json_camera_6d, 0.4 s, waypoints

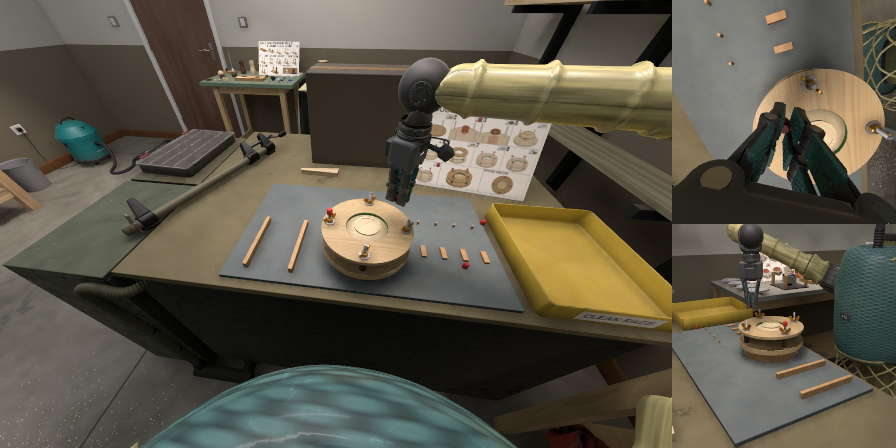R 154 -72 553, 0 72 70, -63 54 -56, 9. Camera 517, 0 -73 -69
{"arm": {"position": [0.154, -0.072, 0.553], "rotation": [0.774, 0.442, -0.453, -0.633, 0.539, -0.555], "gripper": 0.009}}

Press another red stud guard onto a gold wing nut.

{"arm": {"position": [0.067, -0.016, 0.481], "rotation": [0.775, 0.439, -0.455, -0.632, 0.533, -0.562], "gripper": 0.007}}
